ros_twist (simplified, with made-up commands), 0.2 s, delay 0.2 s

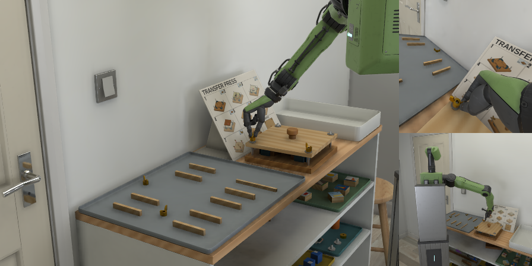R 271 -572 99, 8 19 -98, 95 -31 2, 0, tips 15 39 124, 16 54 126, 6 44 66, -10 42 59. Base. Camera 631 1408 766, -8 -95 -31, -100 9 -2

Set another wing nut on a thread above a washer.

twist: {linear: {x: -0.001, y: 0.001, z: -0.006}, angular: {x: 0.00, y: 0.00, z: 0.00}}
gripper: {position: 0.000}
thumb: {thumb_x: -0.003, thumb_y: -0.014, thumb_z: 0.005}
index: {index_x: 0.000, index_y: 0.009, index_z: 0.002}
middle: {middle_x: 0.000, middle_y: 0.000, middle_z: 0.000}
ring: {ring_x: 0.000, ring_y: 0.000, ring_z: 0.000}
cmd_vel: {linear: {x: 0.000, y: 0.000}, angular: {z: 0.00}}
